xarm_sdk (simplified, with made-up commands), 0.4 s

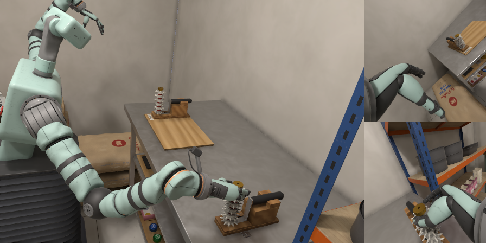R 595 -613 155, 79 46 -42, 51 -86 2, 25, tips 13 13 105, 13 66 106, 6 37 62. L 330 453 374, 0 0 -100, -100 0 0, 81, tips 13 10 103, 18 -89 104, 3 -89 105. Base. Camera 175 -1086 619, 39 82 -43, 92 -38 11
right.set_servo_cartesian([595.4, -612.5, 155.0, 177.0, -65.3, 33.4])
right.set_gripper_position(266)
right.move_thumb(12.7, 13.3, 104.5)
right.move_index(12.7, 65.6, 105.7)
right.move_middle(5.6, 36.5, 62.0)
left.set_servo_cartesian([330.4, 452.7, 374.2, 179.9, 0.0, -90.1])
left.set_gripper_position(850)
left.move_thumb(12.7, 10.3, 103.3)
left.move_index(17.8, -89.0, 104.3)
left.move_middle(3.4, -89.5, 105.3)
base.move(0.0, 0.0, 0.0)

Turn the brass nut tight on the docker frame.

right.set_servo_cartesian([602.6, -609.2, 154.7, 180.5, -70.0, 28.2])
right.set_gripper_position(267)
right.move_thumb(12.6, 13.2, 104.5)
right.move_index(12.5, 65.2, 105.8)
right.move_middle(5.7, 36.8, 61.7)
left.set_servo_cartesian([330.1, 452.7, 374.3, 179.9, 0.0, -90.1])
